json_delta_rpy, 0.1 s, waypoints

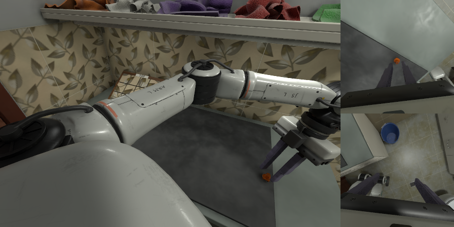R 419 -336 219, 0 0 -100, 0 -100 0, 128. L 514 116 50, -23 8 -97, -32 -95 0, 32. Base. Head 56 38. Camera 118 72 475, 44 65 -62, 83 -56 0

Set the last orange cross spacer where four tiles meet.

{"right": {"position": {"x": 0.1, "y": 0.0, "z": 0.0}}, "left": {"position": {"x": 0.0, "y": -0.3, "z": -12.7}}, "base": {"forward": -0.1, "left": 0.0, "turn_left": 0.0}, "head": {"pan": -0.2, "tilt": 0.1}}
